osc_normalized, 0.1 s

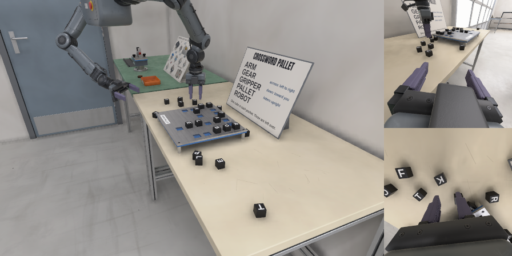R 244 -457 900, 0 1 -100, 72 -69 -1, 38. L 1 -183 894, 34 -92 -18, -93 -31 -18, 94. Base. Camera -478 -1436 1324, 52 73 -45, 81 -58 -2

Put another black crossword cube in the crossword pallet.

[0.003, -0.079, -0.033, 0.003, 0.000, -0.084, 0.19, 0.000, 0.000, 0.000, 0.000, 0.000, 0.000, -1.00, 0.000, 0.000, 0.000]
